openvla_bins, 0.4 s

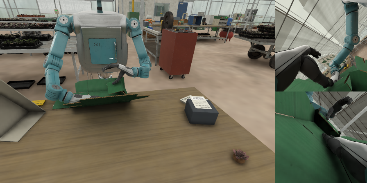R -270 109 838, 34 78 52, 92 -39 -2, 29, tips 55 104 75, 27 143 97, 4 154 102. L -166 -87 838, -81 58 -7, 43 67 61, 94, tips 16 3 124, 22 -106 124, 5 -106 125. Base. Camera 1287, 3 -87 -49

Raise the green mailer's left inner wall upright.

128 128 128 128 128 128 39 128 128 128 127 127 129 128 127 128 128 129 129 128 128 128 255 129 128 128 128 128 128 128 128 128 128 128 128
